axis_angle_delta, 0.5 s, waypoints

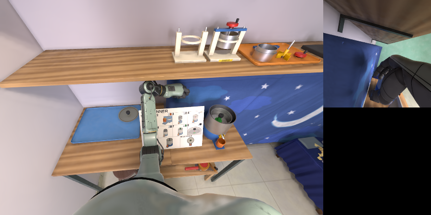R 565 -453 1095, 13 -53 -84, -48 -77 41, 46, tips 19 24 148, 31 89 150, 8 89 150, -13 49 79. Base. Head -30 47. Camera 99 -40 1628, 59 -34 -73, -50 -86 0

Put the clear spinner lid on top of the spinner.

position: 11.8 13.0 -6.3; rotation: 0.50 0.86 0.11 7.6; gripper: 4.6; thumb: 0.0 0.0 0.0; index: 0.0 0.0 0.0; middle: 0.0 0.0 0.0; ring: 0.0 0.0 0.0
